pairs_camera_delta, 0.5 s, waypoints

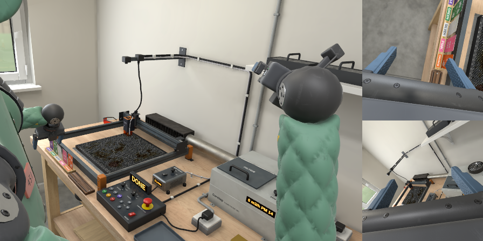R 222 -89 625, 12 -24 96, 86 50 2, 110. L -629 109 1300, -41 66 63, 73 -18 66, 100. Base. Camera 790, 8 -93 -35

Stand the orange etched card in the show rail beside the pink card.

done
